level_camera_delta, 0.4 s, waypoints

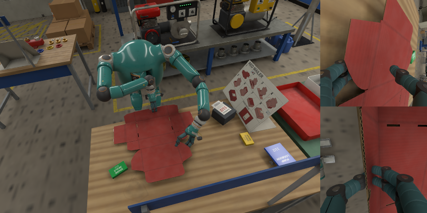R -119 958 849, 6 96 -29, 20 -29 -94, 0, tips 0 -12 145, 12 3 146, -12 3 146. L 54 966 555, -59 68 -44, -67 -71 -19, 60, tips 0 39 146, 12 -39 146, -12 -38 147. Base. Camera 1812, -6 73 68, 100 8 0

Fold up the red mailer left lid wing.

R498506502504500501500t500522487i500484491m500484491 L500500500500500500499t500500500i500502500m500500500 B500500500
